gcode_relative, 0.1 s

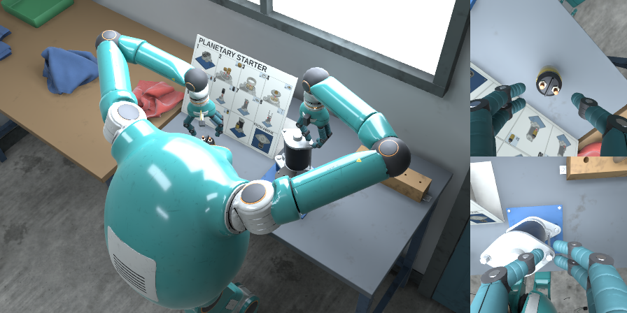R 400 -152 237, 0 0 -100, 0 -100 0, 13, tips 0 -15 145, 12 14 147, -12 15 147. L 308 210 121, 1 0 -100, -65 76 0, 62, tips 0 40 146, 12 -39 147, -12 -39 147. Base. Camera -500 -706 1465, 45 44 -78, 63 -77 -8

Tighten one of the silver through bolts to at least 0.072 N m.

T1 G91 G1 X0.0 Y0.0 Z0.0 A0.0 B0.0 C0.0 S14.4
T2 G91 G1 X0.0 Y0.0 Z0.0 A0.0 B0.0 C0.0 S62.5
